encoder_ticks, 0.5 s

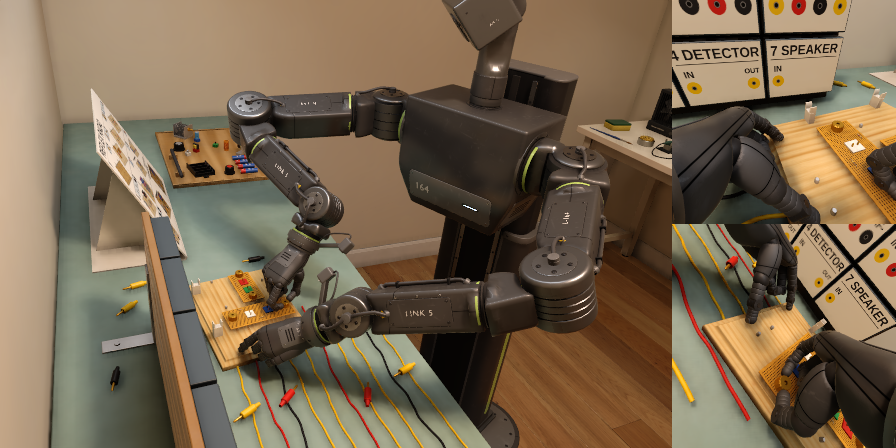R joints 87 44 -110 128 37 -75 96, 455 -115 22, -1 0 -100, 100 0 -1, 7, tips 10 26 90, 16 54 92, 5 38 53, -9 35 47, -18 35 43. L joints 83 27 -108 90 63 -17 78, 552 -56 26, -18 -62 -76, -95 30 -1, 57, tips 13 11 103, 13 -81 106, 5 -36 62, -9 -33 56, -18 -33 51. Torso joints 646. Base. Camera 1036 514 679, -65 -58 -48, -69 72 8
3043,2548,801,3499,2469,1194,3144,7,10,26,90,16,54,92,5,38,53,-9,35,47,-18,35,43,2989,2354,821,3069,2759,1851,2937,57,13,11,103,13,-81,106,5,-36,62,-9,-33,56,-18,-33,51,646,0,0,2048

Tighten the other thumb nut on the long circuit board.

3095,2558,782,3509,2498,1225,3121,12,13,23,91,15,57,92,5,36,60,-9,33,53,-18,34,47,2992,2351,814,3066,2772,1849,2933,55,13,10,103,10,-76,106,5,-36,63,-8,-33,56,-18,-33,50,645,0,0,2048
